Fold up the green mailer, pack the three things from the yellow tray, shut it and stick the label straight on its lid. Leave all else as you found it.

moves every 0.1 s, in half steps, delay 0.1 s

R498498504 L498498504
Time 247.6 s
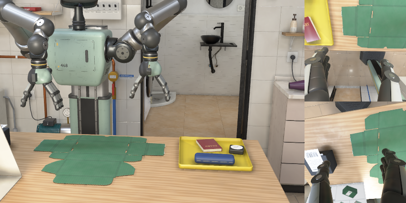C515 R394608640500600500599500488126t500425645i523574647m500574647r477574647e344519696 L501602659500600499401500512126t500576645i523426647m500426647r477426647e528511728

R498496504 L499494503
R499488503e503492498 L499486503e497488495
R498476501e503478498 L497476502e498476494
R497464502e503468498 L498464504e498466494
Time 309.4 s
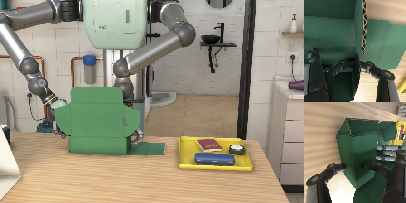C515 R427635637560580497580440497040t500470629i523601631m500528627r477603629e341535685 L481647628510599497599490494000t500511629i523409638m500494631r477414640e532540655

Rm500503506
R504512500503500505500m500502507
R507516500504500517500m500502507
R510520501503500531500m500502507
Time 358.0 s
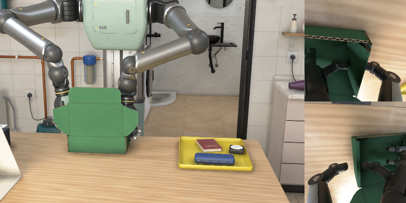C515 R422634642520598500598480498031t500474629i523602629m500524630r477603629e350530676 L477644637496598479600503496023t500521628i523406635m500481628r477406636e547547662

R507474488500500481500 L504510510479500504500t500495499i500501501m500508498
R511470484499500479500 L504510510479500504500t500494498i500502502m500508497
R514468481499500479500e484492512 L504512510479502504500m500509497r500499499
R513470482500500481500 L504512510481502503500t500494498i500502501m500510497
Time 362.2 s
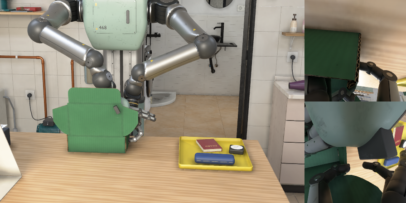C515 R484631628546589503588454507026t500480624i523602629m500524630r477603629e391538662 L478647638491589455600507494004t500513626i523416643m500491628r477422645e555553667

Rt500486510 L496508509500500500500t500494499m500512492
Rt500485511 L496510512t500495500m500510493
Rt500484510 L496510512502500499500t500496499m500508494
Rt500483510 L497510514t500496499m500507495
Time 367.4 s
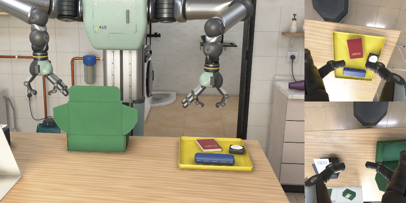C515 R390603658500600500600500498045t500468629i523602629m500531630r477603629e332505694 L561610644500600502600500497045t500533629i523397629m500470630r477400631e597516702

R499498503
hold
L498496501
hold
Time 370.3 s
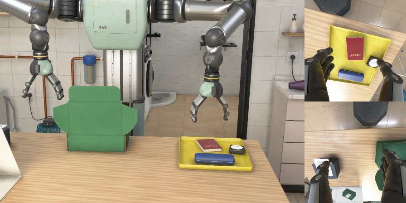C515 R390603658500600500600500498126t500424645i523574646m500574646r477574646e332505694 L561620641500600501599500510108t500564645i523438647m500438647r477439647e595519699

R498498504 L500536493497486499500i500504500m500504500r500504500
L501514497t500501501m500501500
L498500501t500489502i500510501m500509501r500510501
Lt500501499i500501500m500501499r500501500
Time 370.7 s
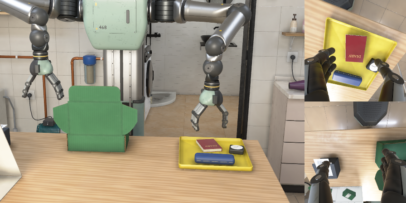C515 R390603658500600500600500498126t500424645i523574646m500574646r477574646e332505695 L561627639500600500598500518100t500560646i523443646m500442647r477443647e594522696

Lt500500499i500501500m500499499r500501500
L500522500500498500500t500502498i500497499m500497499r500497499
L499558498t500501499i500498500r500498500
L500570500500498500500
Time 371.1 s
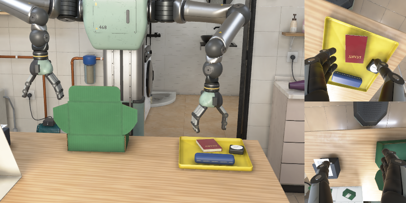C515 R390603658500600500600500498126t500424645i523574646m500574646r477574646e332505695 L561630639500600500598500519097t500558645i523445646m500444646r477445647e594522696

L500556500
L498540501
L498536504
L499526503e490506485
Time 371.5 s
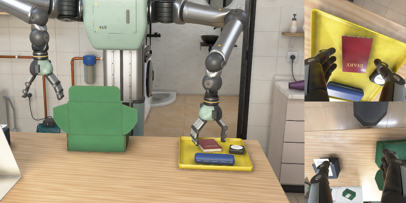C515 R390603658500600500600500498126t500424645i523574646m500574646r477574646e332505695 L561643638500600500598500519097t500558645i523443647m500444646r477444647e591528692

L499512503
hold
hold
Lt500498500m500501500
Lt500495500i500503500m500504500r500503500
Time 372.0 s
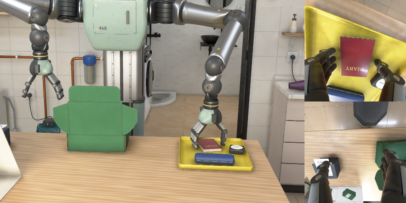C515 R390603658500600500600500498126t500424645i523574646m500574646r477574646e332506695 L561645638500600500598500519097t500558645i523443647m500444646r477444647e590528690

Lt500494500i500505500m500506500r500504500
Lt500496500m500506500r500504500
Li500505500m500506500r500505500
Lt500498500i500505500m500506500r500505500
Li500505500m500506500r500505500
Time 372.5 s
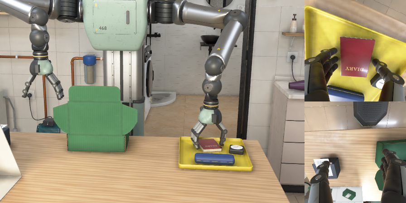C515 R390603658500600500600500498126t500424645i523574646m500574646r477574646e332506695 L561645638500600500598500519086t500554645i523448647m500450646r477448647e590528690

Lt500497500i500505500m500505500r500505500
Lt500496500i500505500m500505500r500505500
Lt500496500i500505500m500505500r500505500
Lt500496500i500505500m500505500r500505500
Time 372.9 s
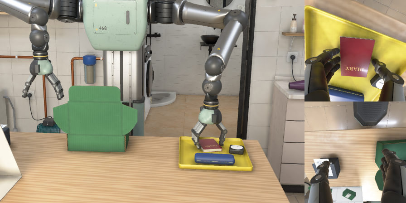C515 R390603658500600500600500498126t500424645i523574646m500574646r477574646e332506695 L561645638500600500598500519078t500551645i523454647m500456646r477454647e590528690

Lt500496500i500505500m500505500r500505500
Lt500495500i500505500m500500501r500505500
Lt500501500i500505500r500505500
Lt500498500i500501500m500501500r500501500
Lt500490500i500504500m500506499r500504500
Lt500482499i500507499m500509499r500507499
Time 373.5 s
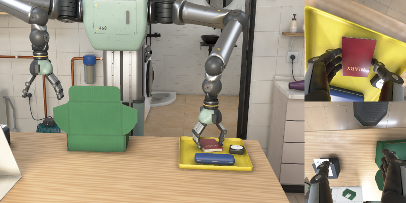C515 R390603658500600500600500498126t500424645i523574646m500574646r477574646e332506695 L561645638500600500598500519072t500549645i523460647m500459647r477459647e590528690

Lt500478498i500509499m500510499r500509499
Li500510499m500510499r500510499
Lt500479498i500511499m500512499r500511499
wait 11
L499476503
L499442503
L498420501
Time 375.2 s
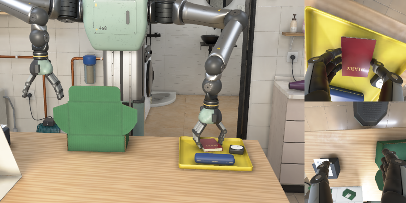C515 R390603658500600500600500498126t500424645i523574646m500574646r477574646e332506695 L561644639500600500598500519070t500547645i523460647m500460647r477459647e590528691

L497412502
L482418505
L458428508502504499500
L429446515502508499500
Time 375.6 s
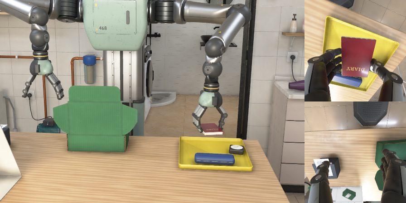C515 R390603658500600500600500498126t500424645i523574646m500574646r477574646e332506695 L560626639500600499598500519070t500547645i523460647m500460647r477460647e594522696

L405470518500510500500e477486460
L393486521500510500500e467488448
L389490523502512499500
L389490523503512501500
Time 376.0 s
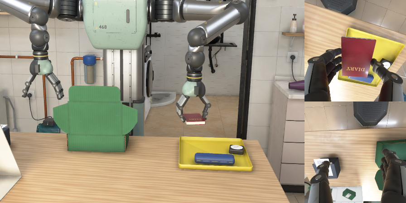C515 R390603658500600500600500498126t500424645i523574646m500574646r477574646e332505694 L541619642500600499599500513070t500547645i523460647m500460647r477460647e589519689

L388490522501510502500
L389492519500510500500e434500433
L388494515500510500500e420486427
L388498507500508500500e411480428
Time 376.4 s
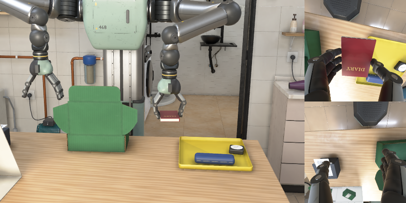C515 R390603658500600500600500498126t500424645i523574646m500574646r477574646e332506695 L517617646501600500600499504070t500547645i523460647m500460647r477460647e578519675

L387504501e405490433
L388510496501504502500e401508442
L389510490e398514451
L394512490e399514458
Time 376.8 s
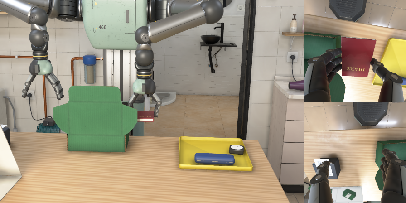C515 R390603658500600500600500498126t500424645i523574646m500574646r477574646e332505694 L492618646501600500600499500070t500547645i523460647m500460647r477460647e557517661

L391510489498502501500
L391512489
L394514490498502501500
L419508492498502501500
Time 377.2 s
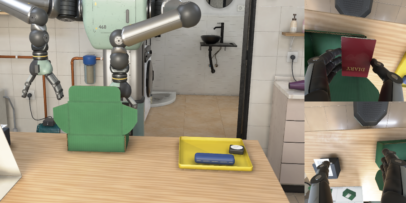C515 R390603658500600500600500498126t500424645i523574646m500574646r477574646e332505694 L468622643501600500600499499070t500547645i523460647m500460647r477460647e534521653

L466502498
hold
hold
hold
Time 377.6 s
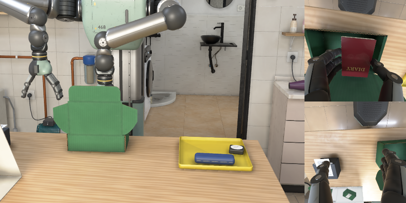C515 R390603658500600500600500498126t500424645i523574646m500574646r477574646e332505694 L457623642501600500600499498070t500547645i523460647m500460647r477460647e524523652

hold
hold
L502498499
hold
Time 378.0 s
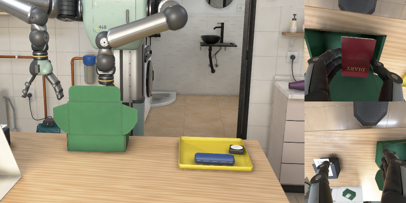C515 R390603658500600500600500498126t500424645i523574646m500574646r477574646e332505695 L458623642500600500600500498070t500547645i523460647m500460647r477460647e524523652

hold
L503502501
L500524493
L499548487501500502500
